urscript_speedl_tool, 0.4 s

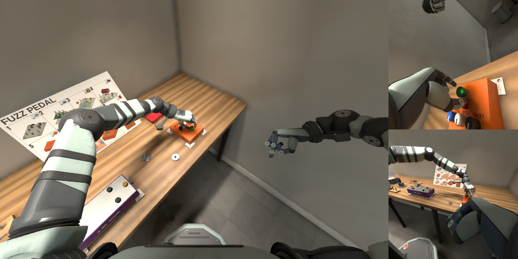R 241 413 226, -50 67 -55, -74 0 67, 0, tips 18 37 67, 15 37 104, 5 36 62, -8 34 56. L -20 565 465, 28 96 8, -96 28 2, 19, tips 13 -17 104, 13 -62 105, 5 -37 62, -8 -34 55. Base. Head 0 52. Camera 645, 0 79 62, 100 0 0

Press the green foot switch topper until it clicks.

speedl(in_tool([0.000, 0.000, 0.000, 0.00, 0.00, 0.00]), a=5) # right
rq_move(255) # right
set_thumb([0.000, 0.000, 0.000]) # right
set_index([0.000, 0.000, 0.000]) # right
set_middle([0.000, 0.000, 0.000]) # right
set_ring([0.000, 0.000, 0.000]) # right
speedl(in_tool([0.001, 0.000, 0.025, 0.04, -0.03, 0.00]), a=5) # left
rq_move(195) # left
set_thumb([0.000, 0.000, 0.000]) # left
set_index([0.000, 0.000, 0.000]) # left
set_middle([0.000, 0.000, 0.000]) # left
set_ring([0.000, 0.000, 0.000]) # left
set_base([0.000, 0.000, 0.000])
set_head([0.00, 0.00])
